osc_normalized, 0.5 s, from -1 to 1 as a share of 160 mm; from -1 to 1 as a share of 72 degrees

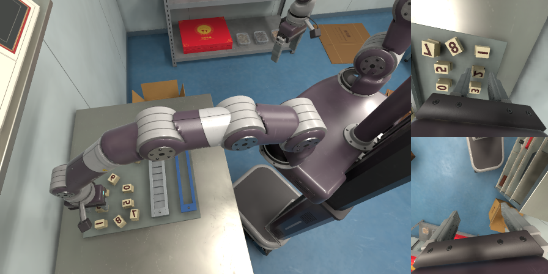R 322 -136 229, 0 0 -100, 0 100 0, 94. L 327 689 60, 3 7 -100, 51 86 7, 40. Base. Camera -24 551 806, 38 -34 -86, -64 -76 1

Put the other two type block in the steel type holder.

[0.000, 0.002, 0.000, 0.000, 0.000, 0.000, -1.00, 0.000, 0.000, -0.134, 0.000, 0.000, 0.000, 0.15, 0.000, 0.000, 0.000]
